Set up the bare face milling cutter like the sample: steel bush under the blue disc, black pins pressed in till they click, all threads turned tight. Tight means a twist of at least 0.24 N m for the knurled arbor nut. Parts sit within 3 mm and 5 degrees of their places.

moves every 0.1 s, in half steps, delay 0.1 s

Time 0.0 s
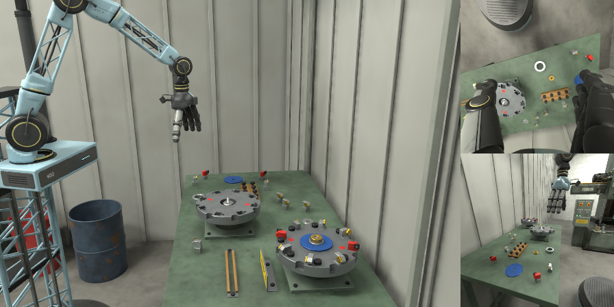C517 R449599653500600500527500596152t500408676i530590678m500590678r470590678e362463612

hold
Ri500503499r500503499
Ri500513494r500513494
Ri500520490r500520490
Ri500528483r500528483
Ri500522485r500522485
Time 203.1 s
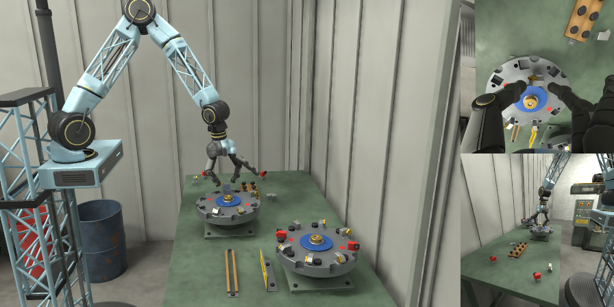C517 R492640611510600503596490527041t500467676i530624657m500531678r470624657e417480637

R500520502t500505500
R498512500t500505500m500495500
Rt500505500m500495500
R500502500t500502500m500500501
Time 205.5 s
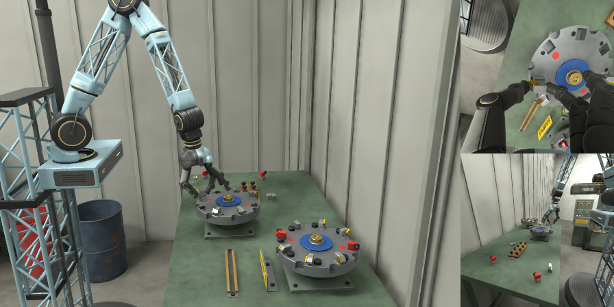C517 R470638581510599505590489542026t500474675i530594676m500524677r470596676e413469612

R500516500
R500506498
hold
hold
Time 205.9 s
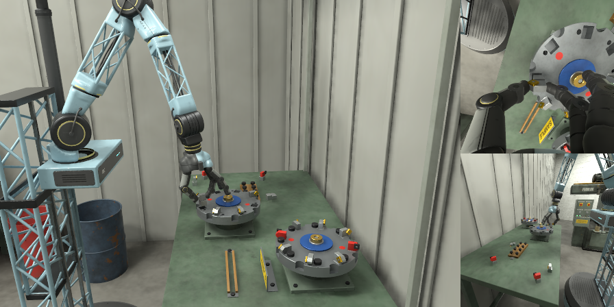C517 R469641581509599504590490542026t500474675i530594676m500524677r470594676e417471611

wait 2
R500502500500498502500
R498504498497498504500
R498508498
R498510500
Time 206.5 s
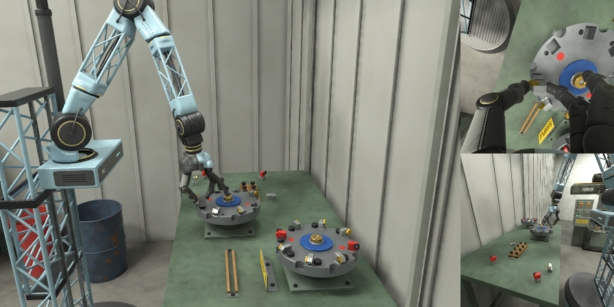C517 R469642581508600503590492543026t500474675i530594676m500524677r470594676e417471612

R498510498
R500510500
R500510500
R500510500
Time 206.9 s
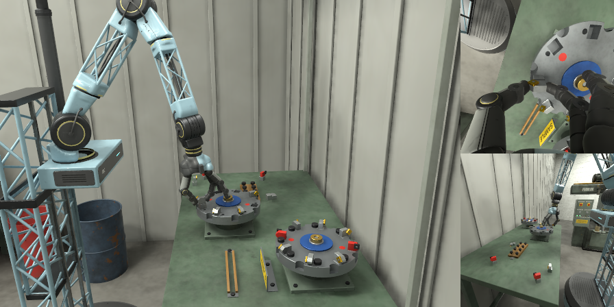C517 R469645581508600503590492543026t500474675i530594676m500524677r470594676e420473612

R500510500
R500510500
R500510498
R498510498
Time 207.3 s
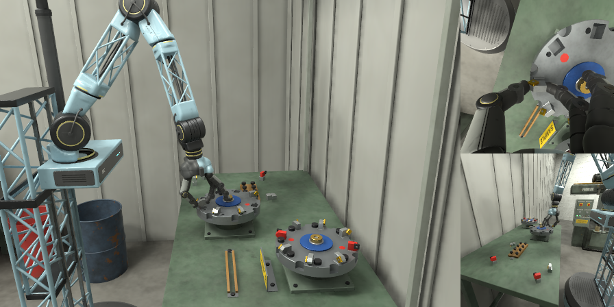C517 R469647581507600503590492542026t500474675i530594676m500524677r470594676e422474611

R498510500
R500510500
R500508500
R500504500
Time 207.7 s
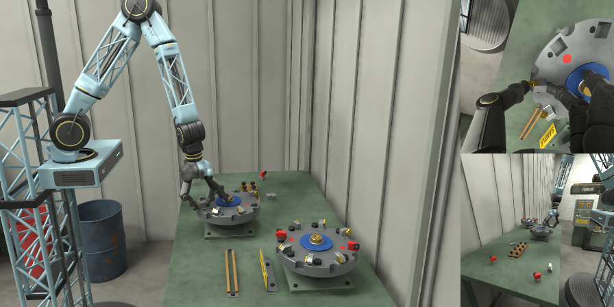C517 R469650580507600503590492542026t500475675i530594676m500524677r470594676e424475609

R500498500
hold
R500500500
hold
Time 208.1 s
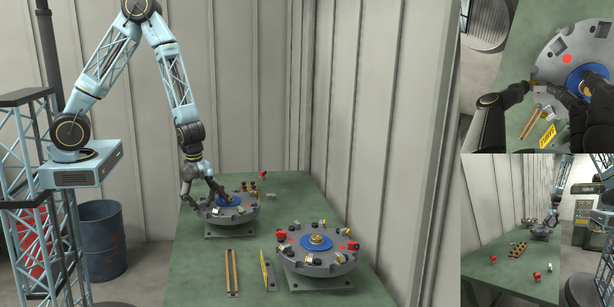C517 R469650580508600503590492542026t500474675i530594676m500524677r470594676e424475609

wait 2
R500498500t500519493m500471488
Rt500507498m500488497
R500498500t500499500m500500501
Rm500501500
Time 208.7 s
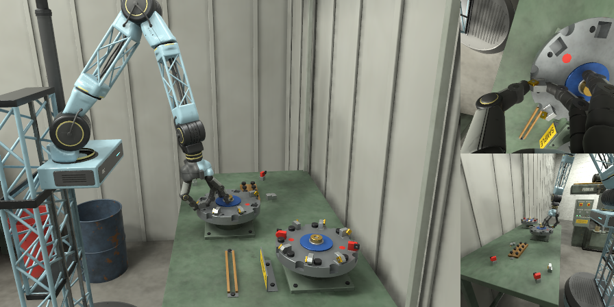C517 R469650580508600504590492542027t500474675i530594676m500524678r470594676e424475609

hold
Rt500500499m500500499
Rt500498499i500504498m500502499r500504498
Rt500496500m500503500
